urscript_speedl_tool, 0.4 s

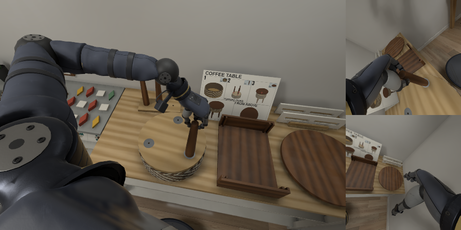R 478 192 54, 0 100 0, 60 0 80, 96, tips 15 -12 123, 21 106 124, 4 106 125, -13 107 122, -28 104 102. L 76 474 328, 0 100 0, -96 0 28, 10, tips 16 -29 124, 15 -65 125, 7 -43 68, -10 -40 60, -21 -40 54. Base. Head 37 52. Camera 1642, 0 78 62, 100 0 0

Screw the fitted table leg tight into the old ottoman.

speedl(in_tool([0.000, 0.000, 0.000, 0.00, 0.00, 0.00]), a=5) # right
rq_move(0) # right
set_thumb([0.000, 0.000, 0.000]) # right
set_index([0.000, 0.000, 0.000]) # right
set_middle([0.000, 0.000, 0.000]) # right
set_ring([0.000, 0.000, 0.000]) # right
set_little([0.000, 0.000, 0.000]) # right
speedl(in_tool([0.000, 0.000, 0.001, 0.00, 0.00, 1.74]), a=5) # left
rq_move(255) # left
set_thumb([0.000, 0.000, 0.000]) # left
set_index([0.000, 0.000, 0.000]) # left
set_middle([0.000, 0.000, -0.006]) # left
set_ring([0.000, -0.002, -0.004]) # left
set_little([-0.001, -0.003, -0.006]) # left
set_base([0.000, 0.000, 0.000])
set_head([0.00, 0.00])
